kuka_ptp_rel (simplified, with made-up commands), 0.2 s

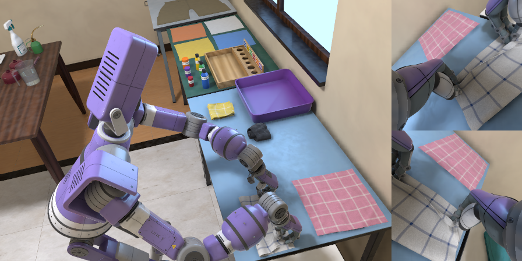R joints 69 26 -35 78 36 -82 17, 586 -193 784, -29 -4 -96, 95 13 -29, 0, tips 12 42 122, 21 49 125, 4 61 125, -12 58 122. L joints 84 12 -68 74 39 -80 51, 562 -10 784, -29 2 -96, -95 8 29, 3, tips 15 -39 124, 21 -57 125, 4 -57 125, -12 -57 122. Torso joints 404. Base. Camera 367 -804 1876, -2 75 -66, 99 -9 -13

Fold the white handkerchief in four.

R: PTP_REL {A1 -2.11, A2 1.13, A3 0.59, A4 3.43, A5 -1.52, A6 2.56, A7 1.43}
R: GRIP(13.5)
R: SET_thumb({thumb_x 0.0, thumb_y -1.9, thumb_z 0.1})
R: SET_index({index_x 0.2, index_y 1.6, index_z -0.5})
R: SET_middle({middle_x 0.0, middle_y 1.1, middle_z -0.1})
R: SET_ring({ring_x 0.0, ring_y 1.1, ring_z -0.1})
L: PTP_REL {A1 -0.15, A2 1.79, A3 -1.75, A4 3.32, A5 -2.23, A6 2.10, A7 2.88}
L: GRIP(15.1)
L: SET_thumb({thumb_x -0.5, thumb_y 2.4, thumb_z -0.1})
L: SET_index({index_x 0.2, index_y -1.6, index_z -0.2})
L: SET_middle({middle_x 0.4, middle_y -1.5, middle_z -0.4})
L: SET_ring({ring_x 0.0, ring_y -1.0, ring_z -0.1})
